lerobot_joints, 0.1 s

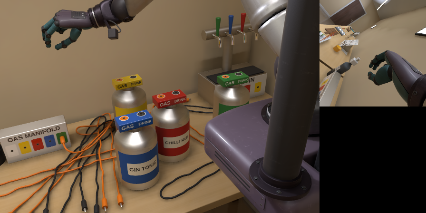R joints -8 48 19 78 -90 -44 34, 629 400 1180, 39 56 -73, -7 81 59, 12, tips 16 36 122, 23 63 124, 6 63 124, -10 40 64, -21 39 58. Torso joints 817. Base. Camera -318 445 1464, 81 -32 -50, -39 -92 -5
{"j1.pos": -8.5, "j2.pos": 48.2, "j3.pos": 19.0, "j4.pos": 78.1, "j5.pos": -90.2, "j6.pos": -44.0, "j7.pos": 34.0, "grip.pos": 12, "thumb_x.pos": 16.0, "thumb_y.pos": 36.0, "thumb_z.pos": 122.1, "index_x.pos": 23.2, "index_y.pos": 62.8, "index_z.pos": 124.1, "middle_x.pos": 6.2, "middle_y.pos": 63.1, "middle_z.pos": 123.8, "ring_x.pos": -9.8, "ring_y.pos": 40.4, "ring_z.pos": 64.5, "little_x.pos": -21.0, "little_y.pos": 38.9, "little_z.pos": 58.3, "t1.pos": 816.6, "forward.pos": 0.0, "left.pos": 0.0, "turn_left.pos": 0.0}

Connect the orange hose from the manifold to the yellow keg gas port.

{"j1.pos": -5.1, "j2.pos": 46.9, "j3.pos": 13.2, "j4.pos": 76.8, "j5.pos": -99.0, "j6.pos": -50.1, "j7.pos": 53.2, "grip.pos": 12, "thumb_x.pos": 16.0, "thumb_y.pos": 41.0, "thumb_z.pos": 121.1, "index_x.pos": 23.2, "index_y.pos": 59.8, "index_z.pos": 124.1, "middle_x.pos": 6.2, "middle_y.pos": 60.2, "middle_z.pos": 123.8, "ring_x.pos": -9.8, "ring_y.pos": 40.4, "ring_z.pos": 63.5, "little_x.pos": -21.0, "little_y.pos": 39.9, "little_z.pos": 58.3, "t1.pos": 816.6, "forward.pos": -0.1, "left.pos": 0.0, "turn_left.pos": 0.0}
